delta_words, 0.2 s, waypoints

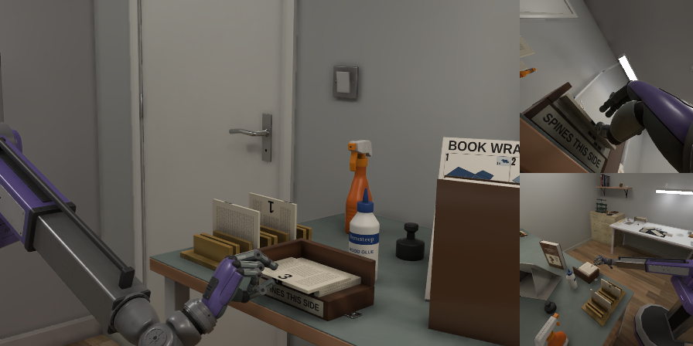R 20 417 1217, 91 7 41, 2 -99 12, 17, tips 15 32 122, 24 64 123, 7 63 123, -8 30 76, -18 32 67. Base. Camera 487, 0 19 98, 100 -1 0

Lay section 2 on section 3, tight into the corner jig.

R right 24 up 2 away 23 tipaway 1 close 1t500501500i500500500m500500500r500501502l500500501 B500499500
